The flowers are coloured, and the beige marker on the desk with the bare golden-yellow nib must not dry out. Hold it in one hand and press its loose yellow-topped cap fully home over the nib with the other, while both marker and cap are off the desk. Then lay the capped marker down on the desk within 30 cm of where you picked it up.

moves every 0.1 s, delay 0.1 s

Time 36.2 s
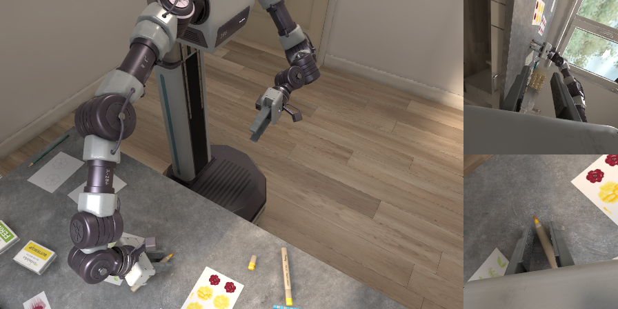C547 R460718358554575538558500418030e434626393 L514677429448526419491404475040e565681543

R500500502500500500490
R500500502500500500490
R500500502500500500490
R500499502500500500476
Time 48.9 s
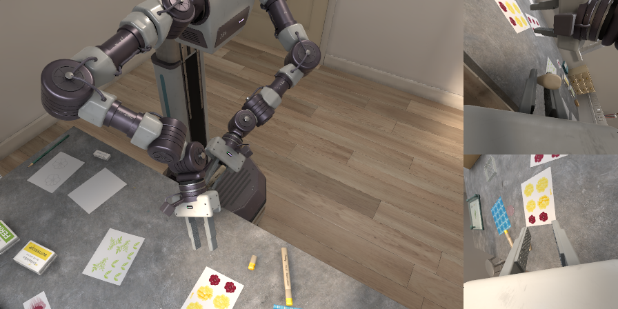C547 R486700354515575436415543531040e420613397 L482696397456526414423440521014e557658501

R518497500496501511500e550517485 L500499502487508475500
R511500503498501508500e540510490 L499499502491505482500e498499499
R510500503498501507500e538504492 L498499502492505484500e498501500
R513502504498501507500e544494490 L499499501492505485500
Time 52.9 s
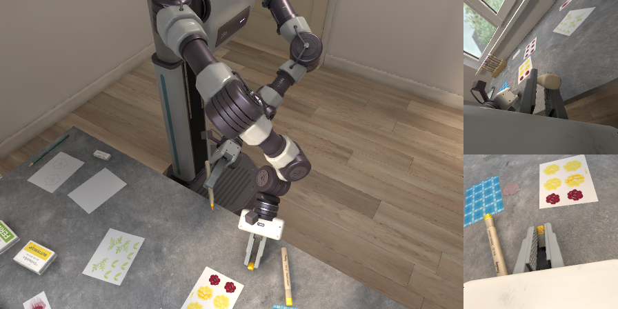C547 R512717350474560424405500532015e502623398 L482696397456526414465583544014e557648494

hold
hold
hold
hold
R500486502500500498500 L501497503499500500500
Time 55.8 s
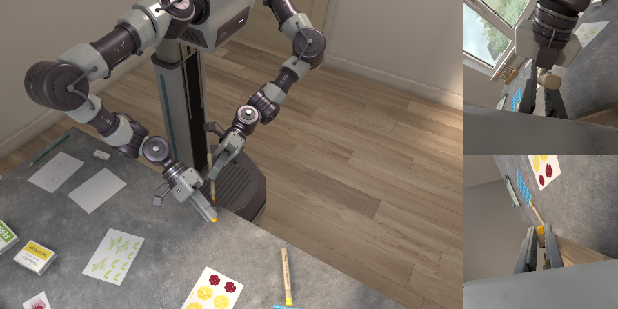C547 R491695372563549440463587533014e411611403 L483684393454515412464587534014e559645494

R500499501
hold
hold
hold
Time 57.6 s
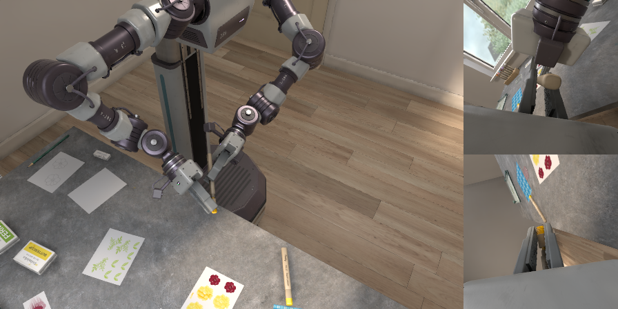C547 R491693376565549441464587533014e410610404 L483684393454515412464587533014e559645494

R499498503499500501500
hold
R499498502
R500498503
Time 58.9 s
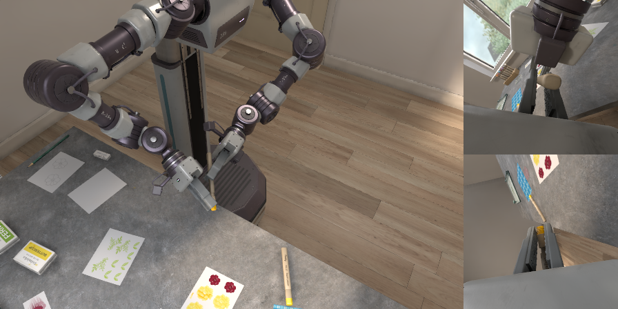C547 R491692378564549441464587532014e410611404 L483683394454515412464587534014e559645494

L500499501
R500498502
R500497504
R499497505
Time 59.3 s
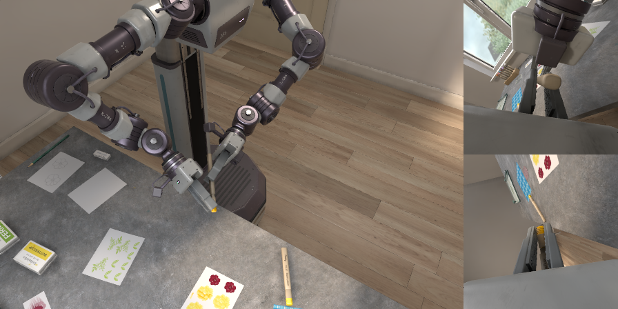C547 R491693377564549441464587533014e410610404 L483684393454515412464587533014e559645494

R499498506
R499498505
hold
hold
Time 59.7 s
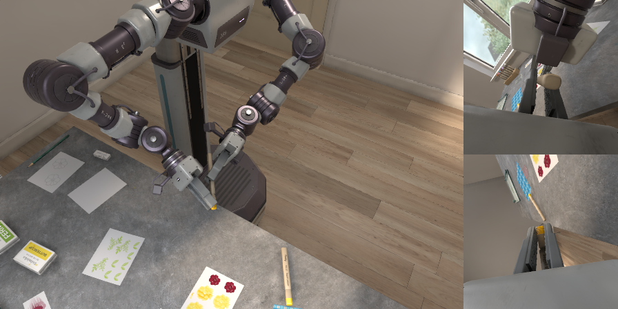C547 R491692379564549441464587533014e410610404 L483684393454514412464587533014e559645494

hold
R500498505
R499497508
R499496510
R499495511
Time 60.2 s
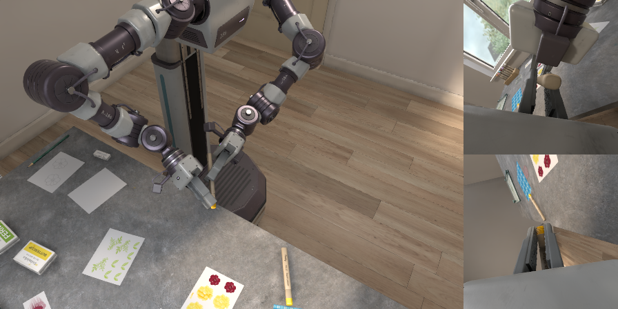C547 R491692379564549441463587532014e410611404 L483683394454515412464587533014e559645494

R500494513
R500494515
R501494516
R501494516
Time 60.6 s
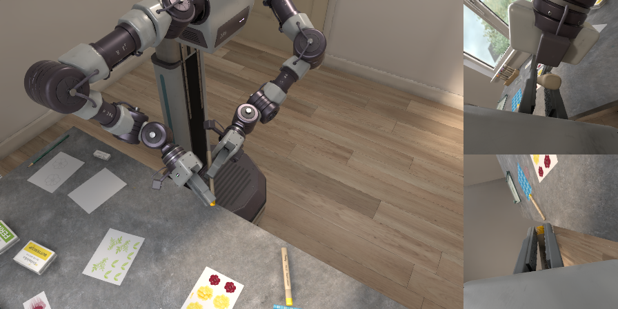C547 R490691381563549439463587532014e411611403 L483683395453514413463587533014e560645494

hold
hold
hold
R502498508
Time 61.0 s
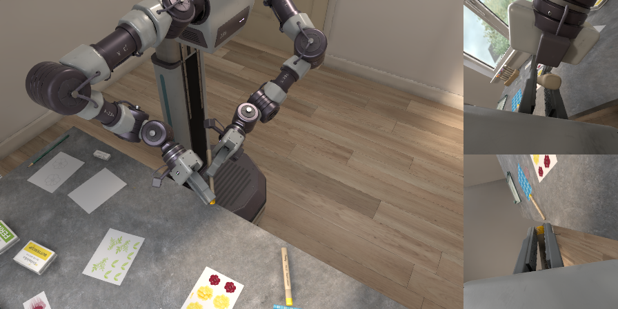C547 R490691382562549439463587532014e411612403 L483682396453513413463587533014e560645494

R502500504
R502501500
R501501498
R501501497
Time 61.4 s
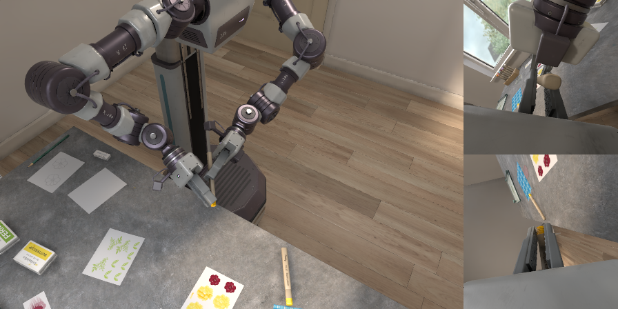C547 R491692380564549440464587532014e411611403 L483683394454514412464587533014e560645494

R500500497
R500500499
hold
hold
L500498503500500500522
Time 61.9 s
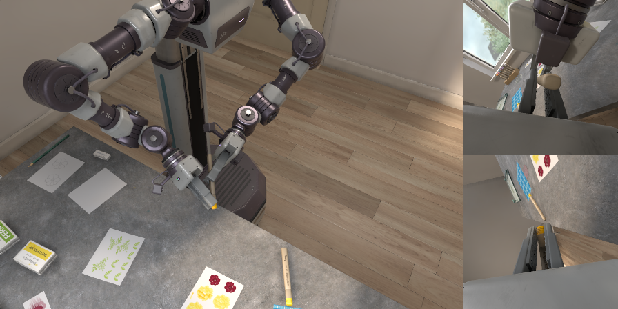C547 R491692379564549441464587533014e410611404 L483684393455515412464587533014e559645494

hold
hold
hold
hold
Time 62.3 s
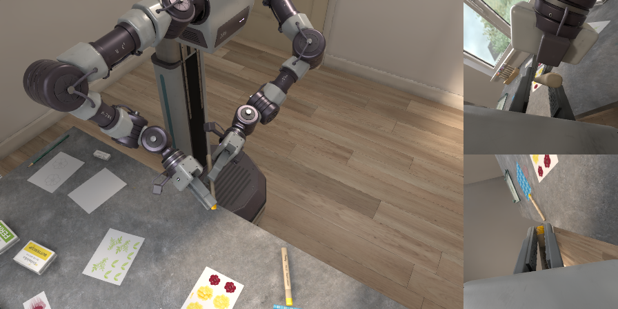C547 R491692379564549441464587532014e410610404 L483683393455515412464587533032e559645494

hold
R498500500500500502500 L503500505
R495502496498499506500 L509500510
R491505492496499511500 L517500518
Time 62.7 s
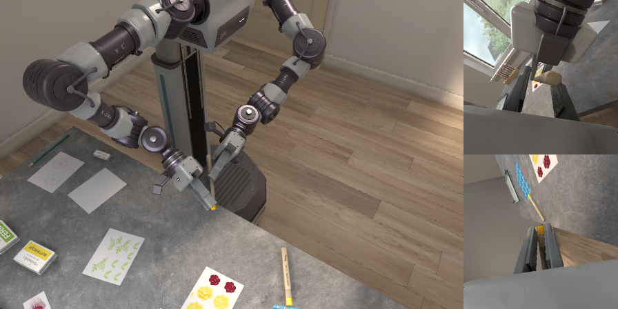C547 R490693378563550441462587532014e410610404 L484684394455515412464587534036e560645494

R488508488495499516500 L521498527
R486509486495499519500 L523497533
R485509485494499520500 L521495537e528492518
R484509485494499519500 L518494538e524484511
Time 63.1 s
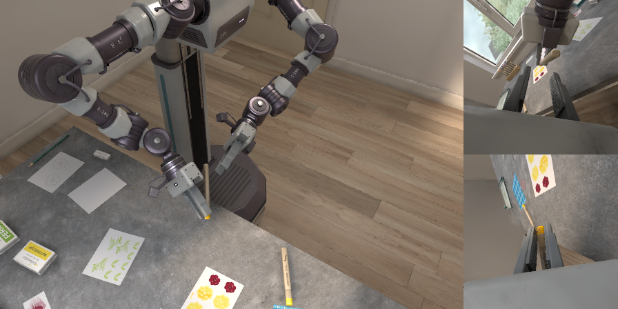C547 R486696373553559438443578526014e408607405 L493683405455515412464587534036e569644500

R483509485494499519500e503497498 L516492538e519474503
R483509485494500520500 L514493535e512469496
R484509485494500520500 L512493531e505470492
R485508484494499519500 L509495524e501476491
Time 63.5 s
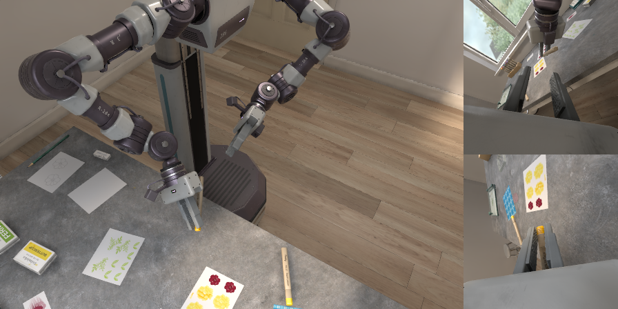C547 R479700366536565433424562519014e408606405 L499681419455515412464587534036e578635503

R484507484494499519500 L507496517e500484494
R484507485494499520500 L504497510500501501500e500491497
R484507485494499520500
R484507485494499520500 L500499502500500500500
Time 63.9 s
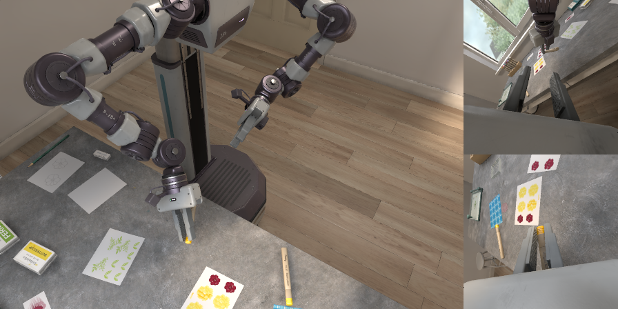C547 R473703359519567428409540513014e410608403 L502680425454515413463587534036e579628501

R484506485494500519500
R485509485494500519500
R485514486494499519500 L499499501
R487519489495499517500
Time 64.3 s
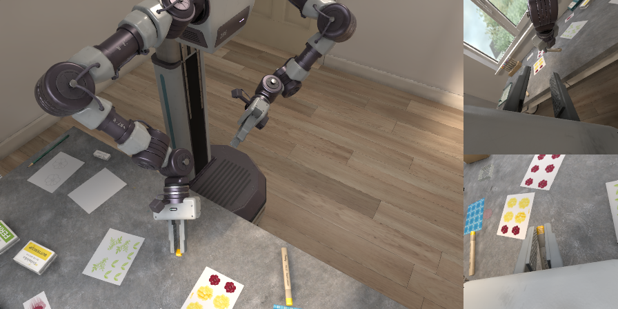C547 R467707352502564423402516510014e415611400 L502680425454515412463587534036e579628500

R491523494496500512500
R496521498498500507500
R498515501
R499507501500500501500
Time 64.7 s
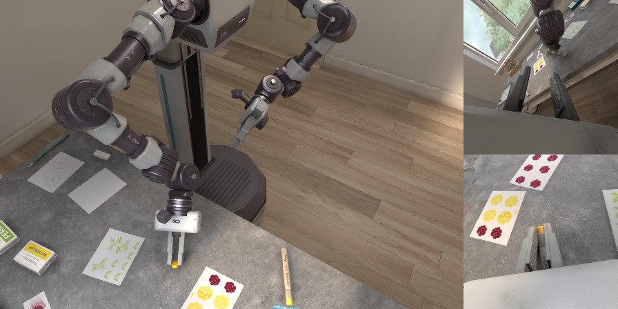C547 R464716349493560420400501509014e423619397 L502680425454515412463587534036e579628500

hold
R499499501500500500515
R499498501
hold
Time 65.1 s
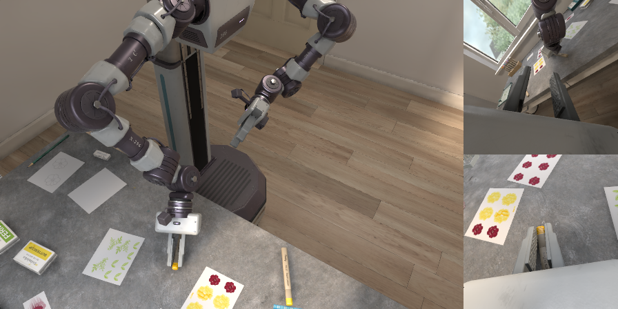C547 R464717349493560420400500509019e424620397 L502680425454515412463587534036e579628500

R500498501
hold
hold
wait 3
R500487503
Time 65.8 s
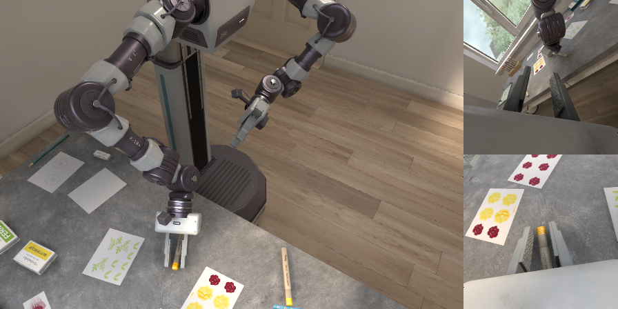C547 R464717349493560420400500509029e424620397 L502680425454515412463587534036e579628500

R500477503
R499479503
hold
Re499503502
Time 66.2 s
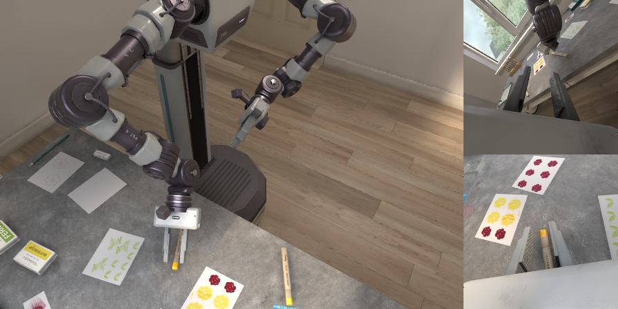C547 R464711350493560420400500509029e421617398 L502680425454515412463587534036e579628500

hold
hold
Re498503503
hold
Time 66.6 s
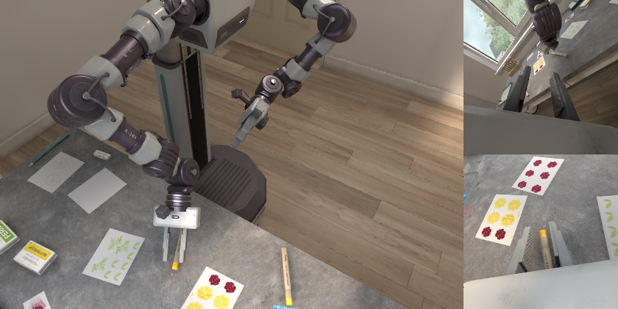C547 R464711350493560420400500509029e420617398 L502680425454515412463587534036e579628500

hold
Re497505503
hold
hold
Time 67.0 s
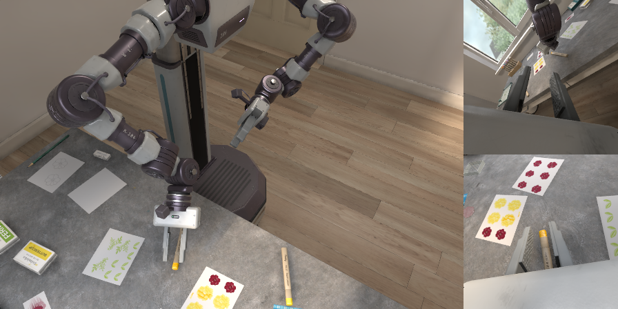C547 R464710350493560420400501509029e419618399 L502680425454515412463587534036e579628500

R501498501e497506503
Re496506503
hold
Re496504503
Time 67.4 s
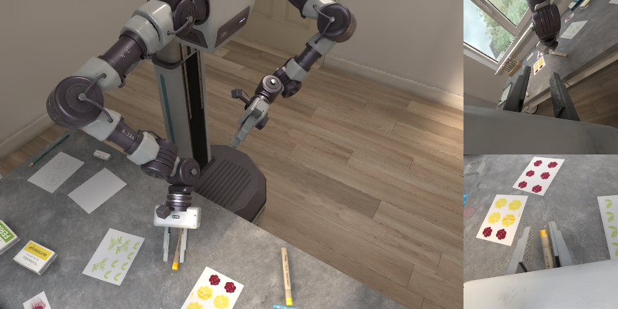C547 R464711350493560421400500509029e418620400 L502680425454515412463587534036e579628500

hold
Re493507505
R500498500499500500500
Re492512508
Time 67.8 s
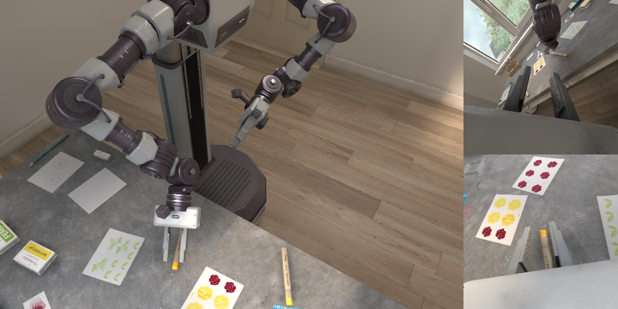C547 R464711350493560420400500509029e416621401 L502680425454515412463587534036e579628500

Re490512509
Re488514511
Re489514511
Re488519514
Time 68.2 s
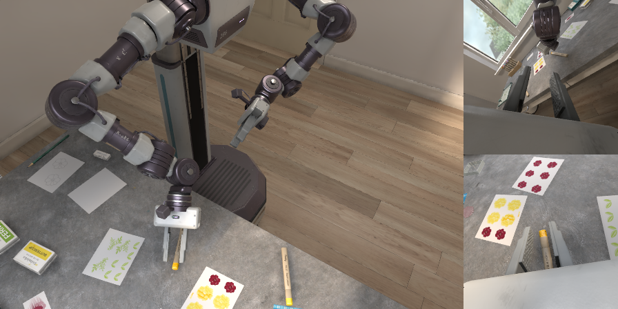C547 R464711350493560420400500509029e412625404 L502680425454515412463587534036e579628500

R501495503500500500515e487518515
R501481510e483511517
R503465518e476518527
R502460522e473538542
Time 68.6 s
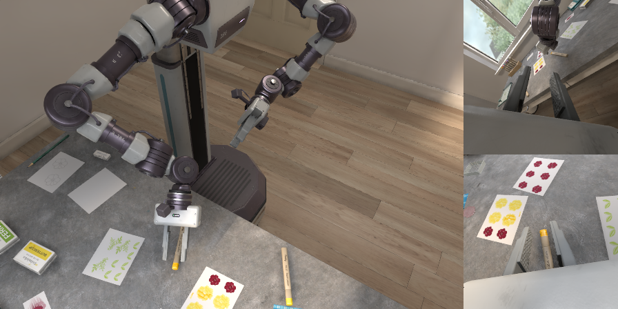C547 R465708351493560421400500509038e407631410 L502680425454515412463587534036e579628500

R500465520e479559554
R500479513e491546538
R501491505e499520514
Re501500497
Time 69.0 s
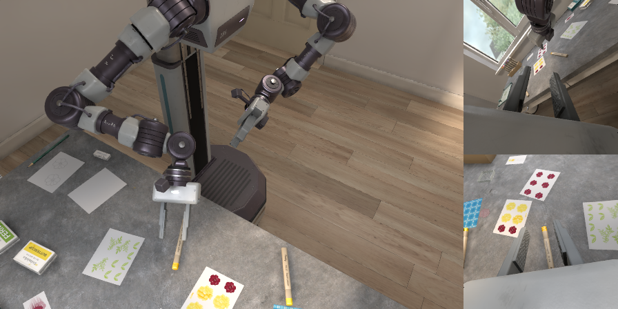C547 R464696359492560421400500509044e399649429 L502680425454515412464587534036e579628500

R501499500e500498496
Re500499497
Re500500498
Re500501499
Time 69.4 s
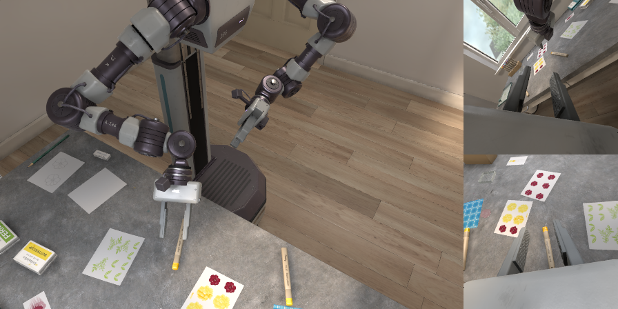C547 R465696358492560420400500509044e399648429 L502680425454515412463587534036e579628500

Re500502499
Re500502499
Re500501499
Re500501499
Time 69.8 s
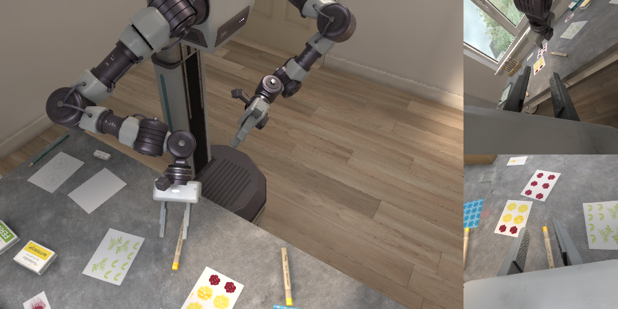C547 R465695359492560420400500509044e399648428 L502680425454515412463587534036e579628500

Re501502499
Re501503499
Re500502500
Re500502499
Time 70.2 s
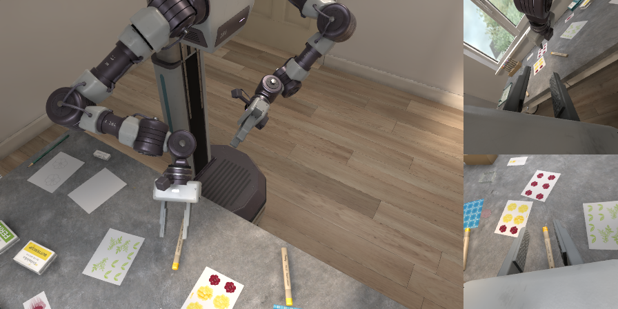C547 R465695359493560420400500509044e399648428 L502680425454515412463587534036e579628500

Re500501499
Re500501499
Re500502500
Re500502499
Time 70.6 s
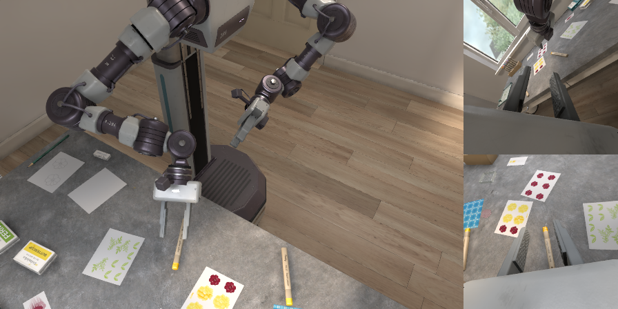C547 R465695359492560420400500509044e399648428 L502680425454515412463587534036e579628500

Re500501499
Re500502499
Re500501499
Re500501499
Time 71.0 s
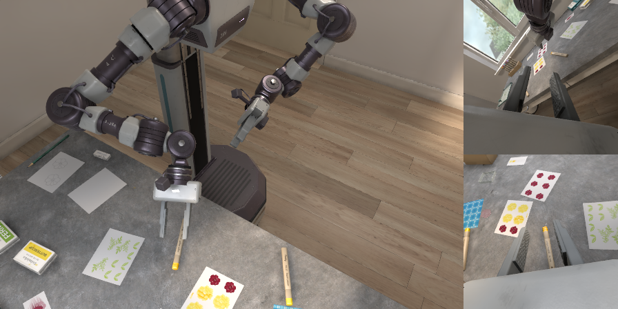C547 R465696359492560420400500509044e399648428 L502680425454515412463587534036e579628500

hold
hold
hold
hold
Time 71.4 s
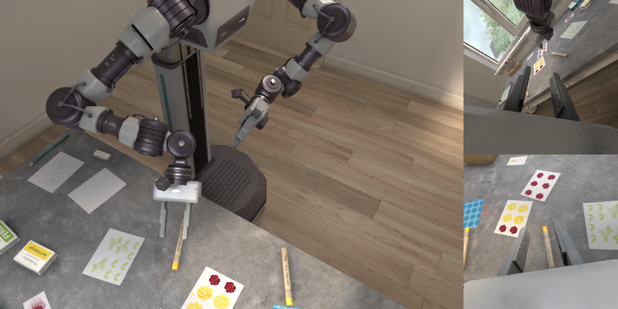C547 R465695359492560420400500509044e399648428 L502680425454515412463587534036e579628500

hold
hold
hold
hold
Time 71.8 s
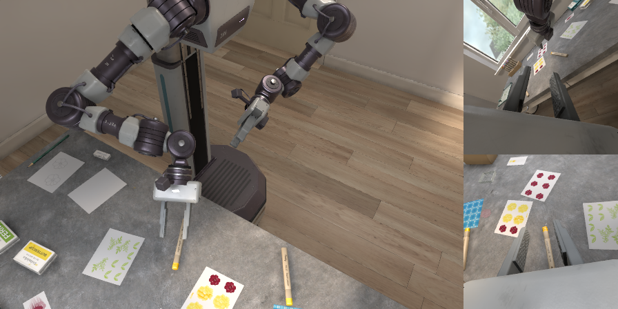C547 R465695359492560420400500509044e399648428 L502680425454515412463587534036e579628500

hold
hold
hold
hold
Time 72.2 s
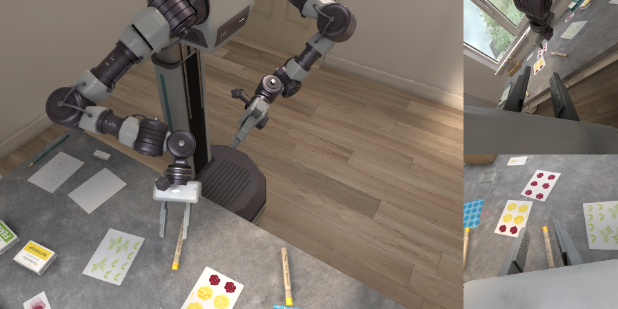C547 R465695359492560420400500509044e399648428 L502680425454515412463587534036e579628500

done
